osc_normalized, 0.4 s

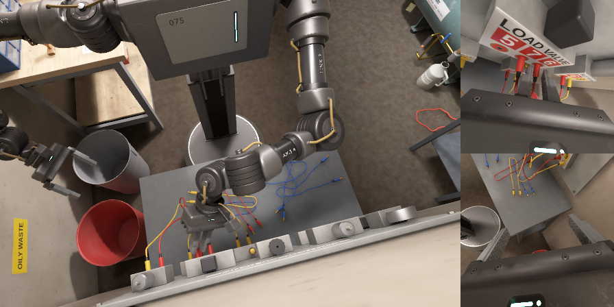R 342 -462 290, 45 59 -68, 90 -29 34, 110. L 622 -144 344, 65 -42 -63, 0 -83 56, 18. Base. Camera 649 -33 1078, -33 4 -94, 22 97 -4

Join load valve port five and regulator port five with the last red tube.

[0.003, 0.000, 0.000, 0.000, 0.000, 0.000, -1.00, -0.179, 0.383, -0.020, -0.012, 0.036, -0.087, 1.00, 0.000, 0.000, 0.000]
